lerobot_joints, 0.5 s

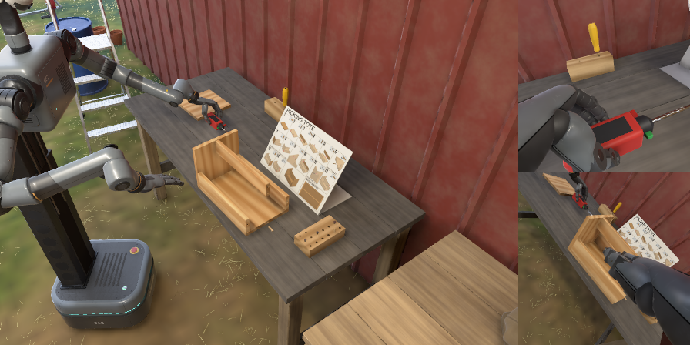R joints -3 62 4 115 86 -71 -37, 483 -349 1086, 1 0 -100, 57 82 0, 28, tips 58 103 74, 33 143 97, 6 153 102, -22 144 97. L joints 10 47 -30 74 27 -26 72, 616 413 889, 25 -37 -89, -82 -57 0, 35, tips 17 -20 124, 26 -72 124, 6 -72 124, -15 -71 121. Torso joints 837. Base. Camera 825 -1329 2048, 0 76 -66, 100 -2 -1
{"right_j1.pos": -3.2, "right_j2.pos": 62.2, "right_j3.pos": 3.8, "right_j4.pos": 115.1, "right_j5.pos": 85.9, "right_j6.pos": -71.1, "right_j7.pos": -36.9, "right_grip.pos": 30, "right_thumb_x.pos": 57.9, "right_thumb_y.pos": 103.0, "right_thumb_z.pos": 74.1, "right_index_x.pos": 33.3, "right_index_y.pos": 142.8, "right_index_z.pos": 96.5, "right_middle_x.pos": 5.6, "right_middle_y.pos": 152.9, "right_middle_z.pos": 101.7, "right_ring_x.pos": -21.8, "right_ring_y.pos": 143.8, "right_ring_z.pos": 97.2, "left_j1.pos": 10.4, "left_j2.pos": 46.8, "left_j3.pos": -29.6, "left_j4.pos": 74.4, "left_j5.pos": 26.9, "left_j6.pos": -26.1, "left_j7.pos": 71.9, "left_grip.pos": 36, "left_thumb_x.pos": 16.6, "left_thumb_y.pos": -20.2, "left_thumb_z.pos": 123.6, "left_index_x.pos": 25.8, "left_index_y.pos": -71.7, "left_index_z.pos": 124.4, "left_middle_x.pos": 5.6, "left_middle_y.pos": -71.7, "left_middle_z.pos": 124.3, "left_ring_x.pos": -14.8, "left_ring_y.pos": -71.2, "left_ring_z.pos": 120.8, "t1.pos": 837.1, "forward.pos": 0.0, "left.pos": 0.0, "turn_left.pos": 0.0}

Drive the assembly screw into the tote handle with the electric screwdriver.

{"right_j1.pos": -3.8, "right_j2.pos": 62.2, "right_j3.pos": 4.3, "right_j4.pos": 115.5, "right_j5.pos": 86.0, "right_j6.pos": -71.0, "right_j7.pos": -36.9, "right_grip.pos": 30, "right_thumb_x.pos": 57.7, "right_thumb_y.pos": 103.2, "right_thumb_z.pos": 73.2, "right_index_x.pos": 32.9, "right_index_y.pos": 143.2, "right_index_z.pos": 96.5, "right_middle_x.pos": 5.6, "right_middle_y.pos": 152.9, "right_middle_z.pos": 101.8, "right_ring_x.pos": -22.0, "right_ring_y.pos": 143.9, "right_ring_z.pos": 97.1, "left_j1.pos": 3.0, "left_j2.pos": 52.1, "left_j3.pos": -25.1, "left_j4.pos": 87.7, "left_j5.pos": 25.9, "left_j6.pos": -31.1, "left_j7.pos": 75.2, "left_grip.pos": 21, "left_thumb_x.pos": 24.0, "left_thumb_y.pos": -72.7, "left_thumb_z.pos": 96.5, "left_index_x.pos": 22.8, "left_index_y.pos": -38.9, "left_index_z.pos": 111.4, "left_middle_x.pos": 5.6, "left_middle_y.pos": -53.9, "left_middle_z.pos": 118.2, "left_ring_x.pos": -13.8, "left_ring_y.pos": -62.4, "left_ring_z.pos": 118.3, "t1.pos": 837.2, "forward.pos": -0.1, "left.pos": 0.0, "turn_left.pos": 0.0}
